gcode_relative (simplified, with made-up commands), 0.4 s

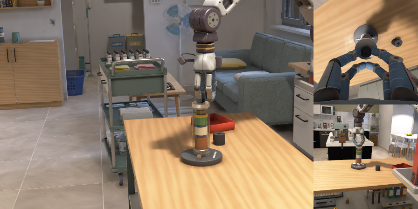R 777 317 213, 0 0 -100, -40 -92 0, 19, tips 18 -16 145, 18 19 146, -18 5 141, -18 -5 141. Camera 1114 1885 572, -11 -97 -23, -99 12 -3

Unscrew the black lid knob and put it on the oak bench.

G91 G1 X-1.8 Y-2.9 Z0.0 A0.1 B0.3 C9.1 S4.0
M100 (thumb) 0.0 -1.9 1.0
M100 (index) 0.0 2.2 2.1
M100 (middle) 0.0 2.1 1.1
M100 (ring) 0.0 -1.0 2.0
